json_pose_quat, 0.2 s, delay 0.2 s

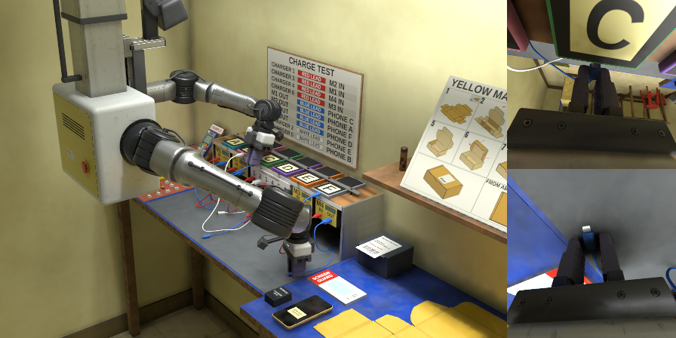R 377 -398 839, 0 0 -100, 32 95 0, 23. L 498 -16 1023, -34 0 -94, 0 -100 0, 11. Camera -680 -1661 1854, 54 75 -39, 81 -58 0
{"right": {"position": [0.377, -0.398, 0.839], "rotation": [0.002, -0.165, -0.986, 0.001], "gripper": 0.023}, "left": {"position": [0.498, -0.016, 1.023], "rotation": [0.000, -0.985, -0.002, 0.173], "gripper": 0.011}}

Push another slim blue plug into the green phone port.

{"right": {"position": [0.377, -0.398, 0.834]}, "left": {"position": [0.510, -0.016, 1.024], "rotation": [0.000, -0.985, -0.002, 0.171], "gripper": 0.000}}
